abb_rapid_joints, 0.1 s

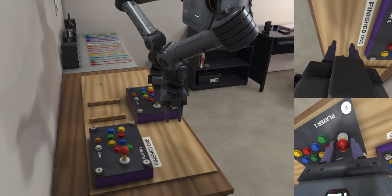R joints 87 -9 -125 106 -57 -12 -143, 265 49 116, 0 0 -100, 25 97 0, 44. L joints 85 66 -125 132 -60 -26 -130, 268 298 142, 0 0 -100, 99 -16 0, 40. Torso joints 708. Base. Camera 598 1168 720, -22 -86 -46, -97 25 0
T_ROB_R: MoveAbsJ [87.3,-9.3,-124.7,105.5,-57.3,-11.6,-142.9], vmax, fine, tool0;
T_ROB_R: g_MoveTo 43.6;
T_ROB_L: MoveAbsJ [85.5,65.8,-124.5,131.7,-60.2,-26.3,-129.9], vmax, fine, tool0;
T_ROB_L: g_MoveTo 39.8;
Set_torso [708.0];
Set_base [0.0,0.0,0.0];

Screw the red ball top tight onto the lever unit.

T_ROB_R: MoveAbsJ [86.9,-9.1,-124.4,105.5,-57.7,-11.7,-145.5], vmax, fine, tool0;
T_ROB_R: g_MoveTo 27.6;
T_ROB_L: MoveAbsJ [85.3,65.7,-124.6,131.6,-60.0,-26.4,-130.1], vmax, fine, tool0;
Set_torso [709.2];
Set_base [0.0,0.1,0.0];
